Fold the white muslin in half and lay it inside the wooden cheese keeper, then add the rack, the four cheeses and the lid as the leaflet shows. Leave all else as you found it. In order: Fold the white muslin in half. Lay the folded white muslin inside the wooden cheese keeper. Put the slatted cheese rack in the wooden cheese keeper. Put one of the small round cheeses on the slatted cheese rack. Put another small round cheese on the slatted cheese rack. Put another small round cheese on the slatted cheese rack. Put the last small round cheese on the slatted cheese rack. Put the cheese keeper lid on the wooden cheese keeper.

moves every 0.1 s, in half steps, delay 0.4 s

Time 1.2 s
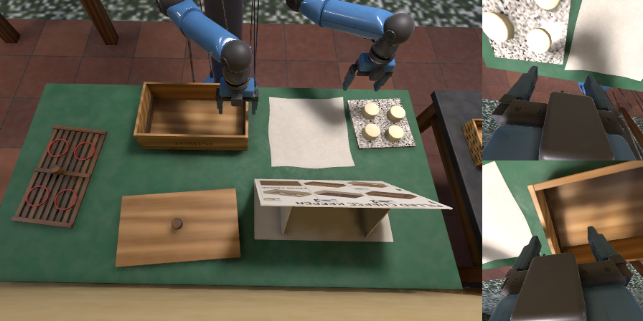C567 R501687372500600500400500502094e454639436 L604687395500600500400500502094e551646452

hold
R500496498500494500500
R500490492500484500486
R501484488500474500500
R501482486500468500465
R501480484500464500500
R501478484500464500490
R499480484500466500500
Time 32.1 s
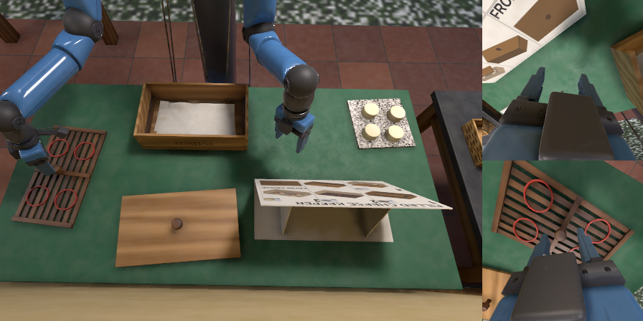C567 R355696328482598489447500585055e394640410 L540684341504599484429515569068e517655423

R502544491
R501544496
R500538498
R500530500
R500518502
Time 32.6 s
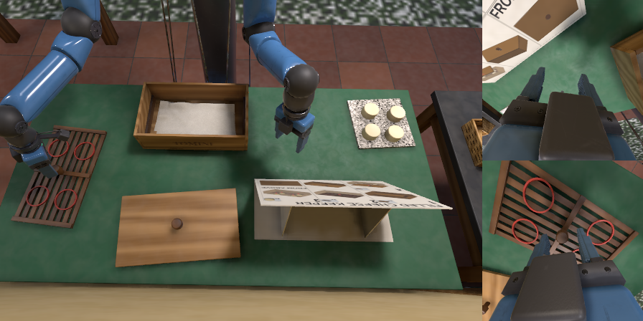C567 R356701327483598489446500584052e394638407 L540684341504599484429515569068e517655423

hold
hold
R500498500500500500460
R500500500500500500460
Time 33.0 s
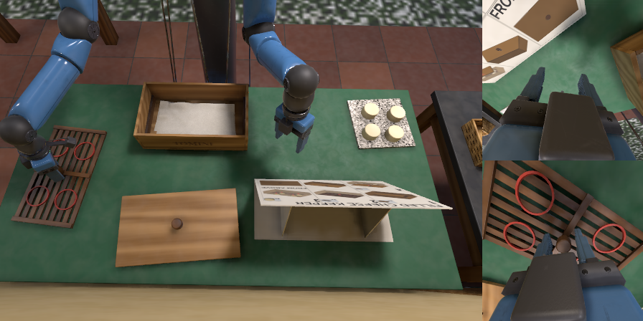C567 R356709326483598489446500584046e393637406 L540684341504599484429515569068e517655423

R500500500500500500460
R500500500500500500460
hold
R500498500
hold
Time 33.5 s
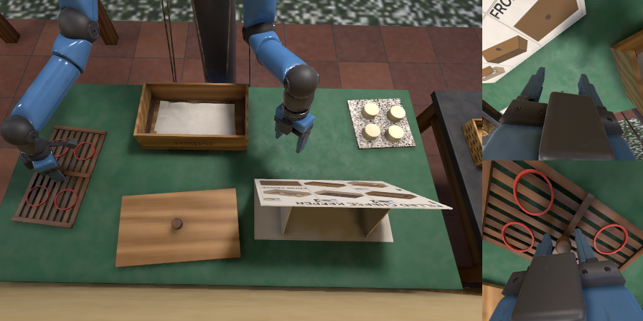C567 R356710326483598489446500584034e393637406 L540684341504599484429515569068e517655423

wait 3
R504478501500494500500
R509458502500486500500
R526450507500474500500
R544448515500466500500
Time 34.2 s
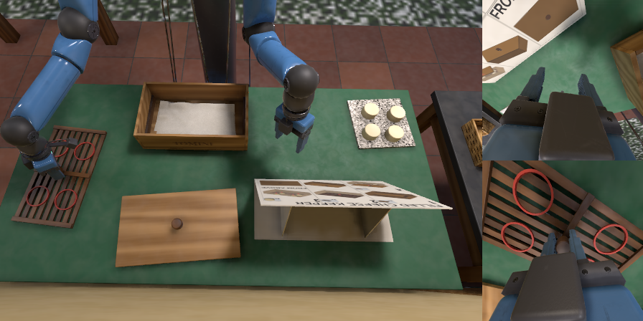C567 R356710326483598489446500584027e393637406 L540684341504599484429515569068e517655423

R564450523500464500500
R577450527500464500500
R584452530500464500500
R588454531500464500500
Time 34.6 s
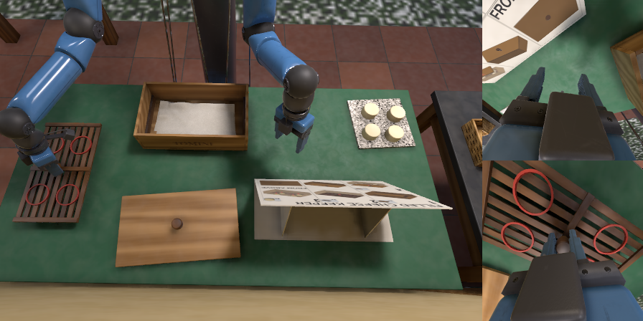C567 R361700328485598486431500573027e397641412 L540684341504599484429515569068e517655423

R588458533500462500500
R587460533500462500500
R583464534502464500500
R581468534502464500500
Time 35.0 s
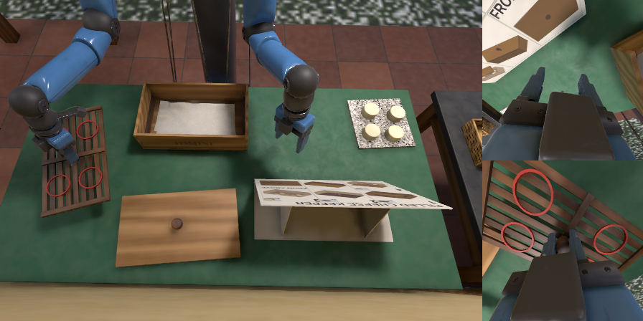C567 R379690334489598482414500551027e404647421 L540684341504599484429514569068e517655423

R581476536500462500500
R580482539500462500500
R580488541502462500500
R580492541502464498500
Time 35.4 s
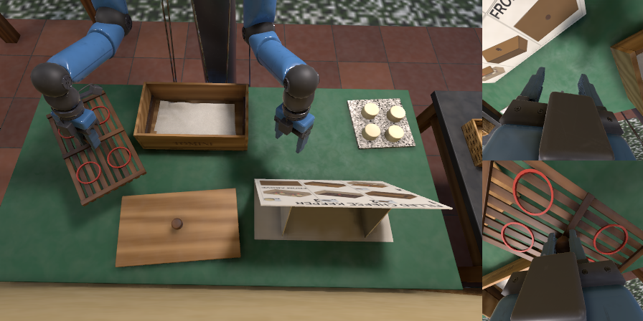C567 R397682342494598480403499525027e409650428 L540684341504599484429515569068e517655423

R578498543500464498500
R576502543500464500500
R579502545500462500500
R579500545502462500500
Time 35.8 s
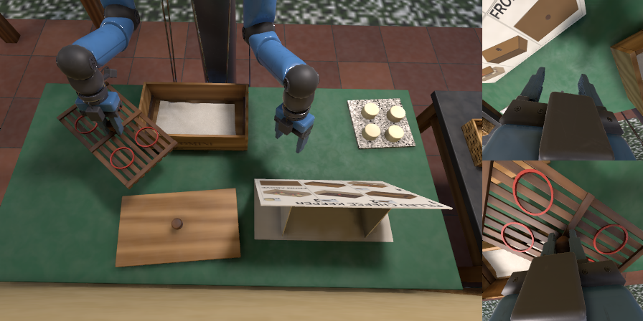C567 R415679350500598480400499496027e413653436 L540684341504599484429515569068e517655423

R578500543502464500500
R576500543500464498500
R572498542500464498500
R567498537500468500500
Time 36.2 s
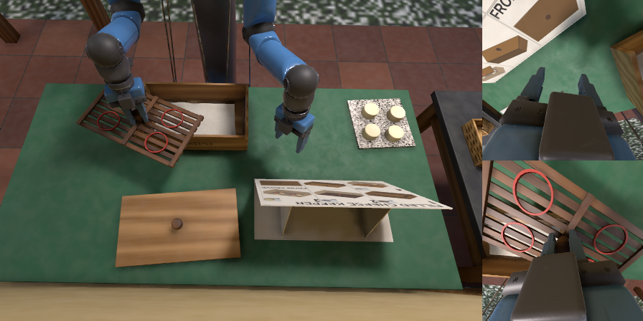C567 R432679360506598481405499468027e415654443 L540684341504599484429515569068e517655423

R555498529502474500500
R539500522502482500500
R519498512500490498500
R505498503
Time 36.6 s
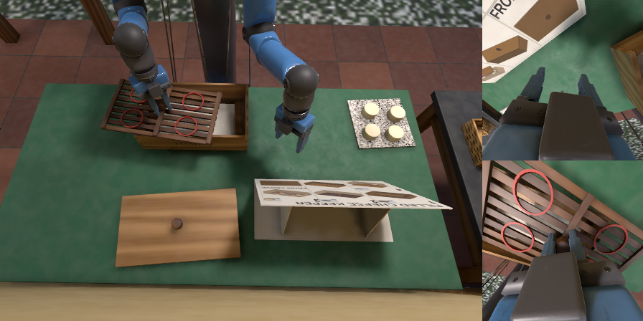C567 R448679369510598483417499444027e416654447 L540684341504599484429515569068e517655423

R500498500500500500500
hold
hold
hold
